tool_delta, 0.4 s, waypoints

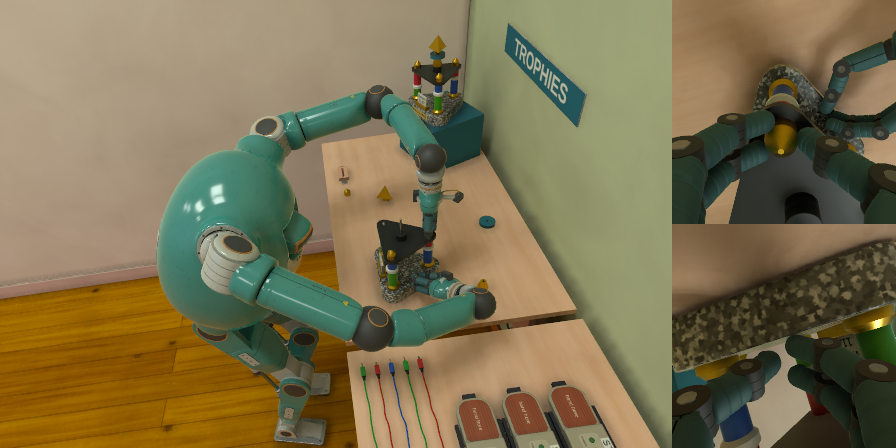R 120 997 868, -50 39 77, -86 -25 -43, 3, tips 0 -11 146, 12 9 147, -12 10 147. L 153 880 929, 0 100 1, -21 1 -98, 16, tips 0 17 145, 12 -15 147, -12 -17 146. Base. Camera 1056, -8 66 74, 99 11 0

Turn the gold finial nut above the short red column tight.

R505501504500501500503t500500499i500505503m500500499 L498500500500500549484t500471486i500521490m500521492 B499500500
